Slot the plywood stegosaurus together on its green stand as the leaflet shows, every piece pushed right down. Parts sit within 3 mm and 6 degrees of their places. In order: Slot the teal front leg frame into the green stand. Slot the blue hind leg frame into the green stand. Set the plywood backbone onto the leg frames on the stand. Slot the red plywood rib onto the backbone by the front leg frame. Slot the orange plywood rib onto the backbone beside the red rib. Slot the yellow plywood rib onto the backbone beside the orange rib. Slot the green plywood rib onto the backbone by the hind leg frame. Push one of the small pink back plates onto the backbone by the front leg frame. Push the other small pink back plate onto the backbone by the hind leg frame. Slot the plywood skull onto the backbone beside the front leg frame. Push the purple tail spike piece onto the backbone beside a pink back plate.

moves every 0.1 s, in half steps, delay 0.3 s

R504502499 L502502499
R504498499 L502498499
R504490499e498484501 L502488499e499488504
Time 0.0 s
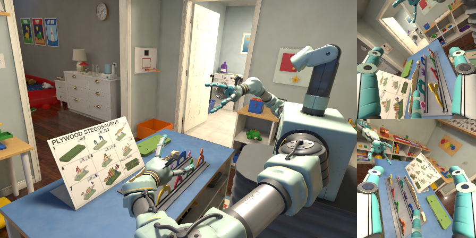C519 R549560498412529464465509593142t500418647i571541647m429541647e657578542 L500599419534507594593516466142t500582647i571459647m429459647e510577302

R504474499e498470501 L501474498e498472501
R504458499e498454501 L501456498e498458501
R502446499e497442503 L502446499e498448501
R502444499e498438501 L502442499e498446501
R502446499e498440501 L502444499e498444501
R504452499e500446500 L502452499e497448503
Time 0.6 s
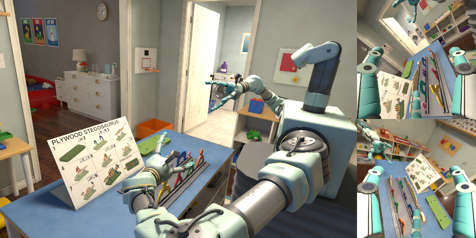C519 R549556498412529464464509593142t500418647i571541647m429541647e657575542 L500596419534507594593516466142t500582647i571459647m429459647e510574302

R504452499e500448500 L502452499e497448503
R504450499e500446500 L502450501e497446503
R504446499e498444499 L502446501e497444503
R504444499e498440501 L502444499e497440503
R504448499e498444501 L501448498e498446501
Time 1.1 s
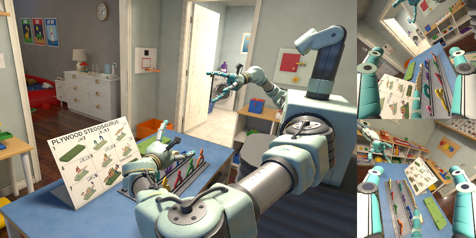C519 R549545498412529464465509593142t500418647i571541647m429541647e657563542 L500584419534507594593516466142t500582647i571459647m429459647e510563302

R502454499e498448501 L501452498e498450501
R504456499e498452499 L502456499e499454502
R504450499e498446499 L502448499e499446502
R504446499e500442500 L502444499e498442501
R504448499e498442499 L502446499e497442503
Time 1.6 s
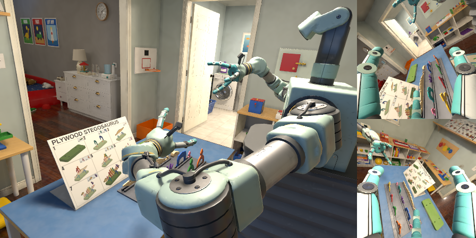C519 R549533498412529464465509593142t500418647i571541647m429541647e657552542 L500573419534507594593516466142t500582647i571459647m429459647e510552302

R504460499e501454498 L502460499e497448505
R504476499 L502476499
hold
hold
hold
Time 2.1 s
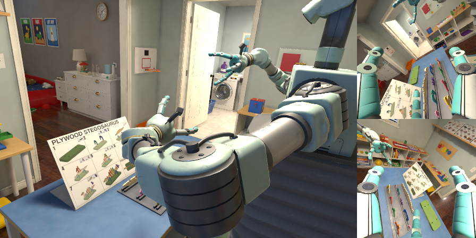C519 R549523498412529464465509593142t500418647i571541647m429541647e657542542 L500563419534507594593516466142t500582647i571459647m429459647e510541302

hold
hold
R504500499
hold
B499498504
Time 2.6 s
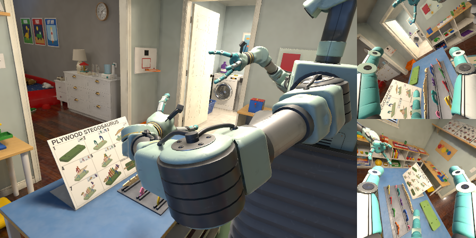C519 R549521498412529464465509593142t500418647i571541647m429541647e657540542 L500561419534507594593516466142t500582647i571459647m429459647e510539302

B498496512
B496492522
B495489531
B493485539
B492482548
B491478556
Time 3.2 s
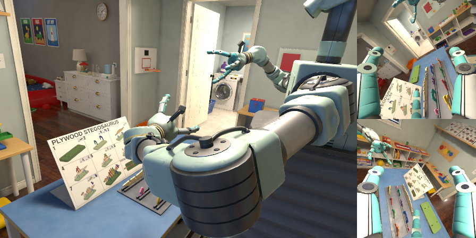C519 R546521496413529460461509592142t500418647i571541647m429541647e654540544 L500561416530507595594516469142t500582647i571459647m429459647e514539300

B490476563
B489473569
B488471575
B487469581
B487468585
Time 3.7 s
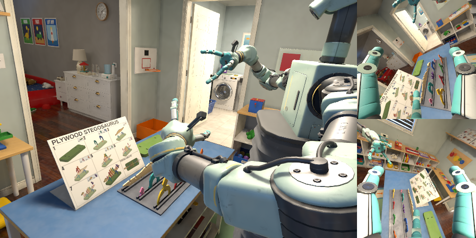C519 R539521490422529445445509583142t500418647i571541647m429541647e638540556 L508561402512507599598516487142t500582647i571459647m429459647e540539292

B486467588
B486466589
B486465590
B486465591
B486465590
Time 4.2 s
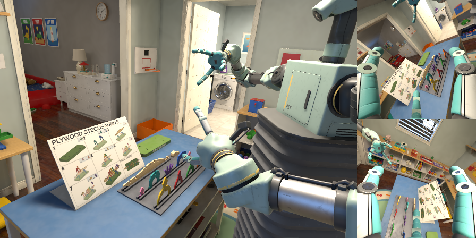C519 R530521479438529427426509566142t500418647i571541647m429541647e606540568 L523561386487507599598516512142t500582647i571459647m429459647e586539287

B487466588
B487467585
B487469582
B488471577
B489473571
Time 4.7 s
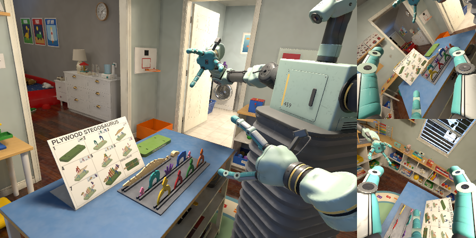C519 R523521461466529411408509538142t500418647i571541647m429541647e569540571 L548561371454507589588516544142t500582647i571459647m429459647e635539297

B490475564
B490478557
B492481550
B493485542
B495488533
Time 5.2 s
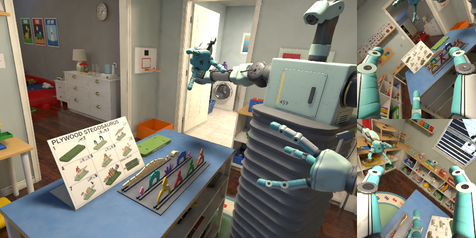C519 R522521447489529405401509514142t500418647i571541647m429541647e538540564 L568561366434507575575516565142t500582647i571459647m429459647e672539317

B496491524
B497494515
hold
hold
hold
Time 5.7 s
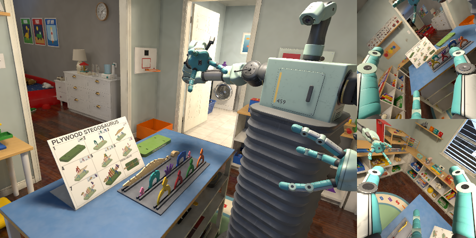C519 R523521440501529404400509501142t500418647i571541647m429541647e523540558 L578561366425507566566516573142t500582647i571459647m429459647e690539331

hold
hold
hold
R492498500493500496500t500502500i499499500m501499500
R481492495486500492500t500510500i492495500m508495500
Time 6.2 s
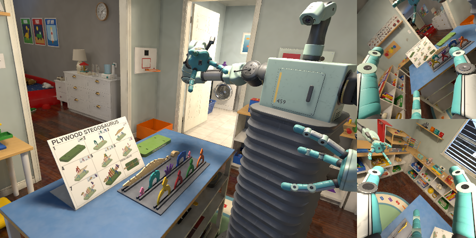C519 R523521440502529404400509501142t500418647i571541647m429541647e522540557 L579561365425507566566516574142t500582647i571459647m429459647e691539332

R464486487475498485500t500512500i490494500m510494500
R453480482468498481500t500510500i491495500m509495500
R441478479462498478500t500507499i491495499m509495499
R436480477460500477500t500506500i491495500m509495500
R429484478458502477500t500505500i490495500m510495500
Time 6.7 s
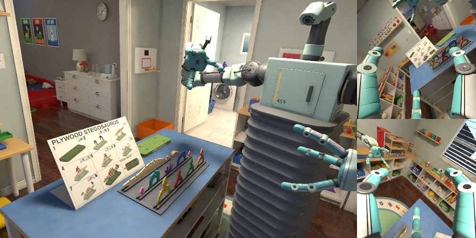C519 R519519438503521402401514500126t500429647i562535647m438535647e522545555 L579561366425507566566516574142t500582647i571459647m429459647e691539332

R423488478457504476500t500506500i490494500m510494500
R420492481457508476500t500507500i490494500m510494500
R418498481457510474500t500508500i490494500m510494500
R418504483459512475500t500508500i490494500m510494500
R416512482459514473500t500508500i490494500m510494500
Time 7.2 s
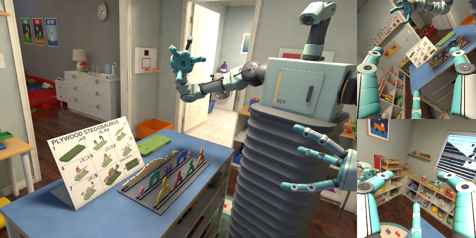C519 R505514433504492400404529494097t500439647i547527647m453527647e521563544 L579561366425507566566516574142t500582647i571459647m429459647e691539332

R416518482459516473500t500508500i489494500m511494500
R418524483461518473500t500510500i489494500m511494500
R422530484461520473500t500512500i489494500m511494500
R425534487463522474500t500512500i490494500m510494500
R429538488466522473500t500512500i495497500m505497500
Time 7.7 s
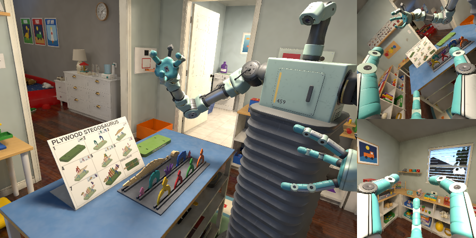C519 R487515430492464407410544491065t500452647i532518647m468518647e525582528 L579561365425507566566516574142t500582647i571459647m429459647e691539332

R431540488466524473500t500513500i496498500m504498500
R436540492468526473500t500507500i498499499m502499499
R441540495468528473500t500506498i489494496m511494496
R448540501468528473500t500504500i499499500m501499500
R453538506468528473500t500506498i494497498m506497498
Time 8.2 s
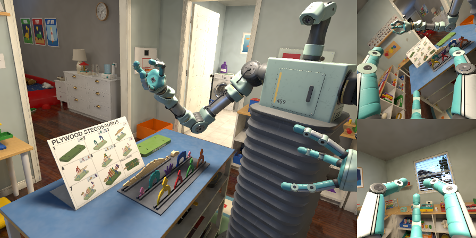C519 R471521427470445422419557491036t500472647i521512647m479512647e533595509 L579561365425507566566516574142t500582647i571459647m429459647e691539332

R457536514468528473500t500512496i488493494m512493494
R462534521468530473500t500500501i503502501m496502501
R467532531468528473500
R472530538468528473500
R475532547468526473500e524508479
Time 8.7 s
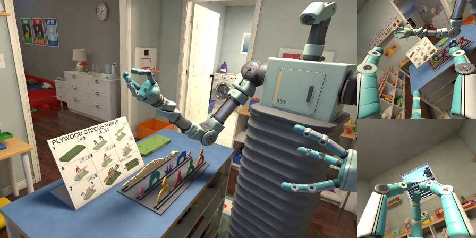C519 R461528428448438441428569492016t500481644i512507644m488507644e543603491 L579561365425507566566516574142t500582647i571459647m429459647e691539332

R478536552466524471500e513508507
R479546557469522467500e507508522
R479556559470518463500i501500500e509508521
R478570552476514459500e511510521
R482576545478508459500e511510521
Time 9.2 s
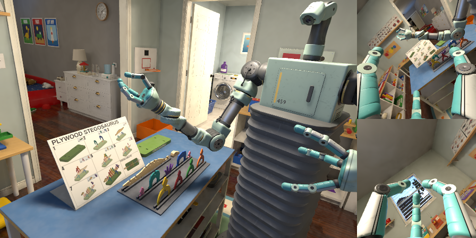C519 R454534437426440469441580486029t500477647i519511646m480511646e551606483 L579561365425507566566516574142t500582647i571459647m429459647e691539332

R488558530485504469500e506506516
R494536517
hold
hold
hold
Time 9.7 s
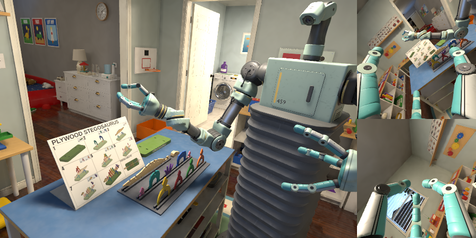C519 R450548446411458484462589477030t500477647i520511646m480512646e553609488 L579561365425507566566516574142t500582647i571459647m429459647e691539332

hold
hold
hold
R503502505
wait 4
R496532514496498484500
R493562521489498470500
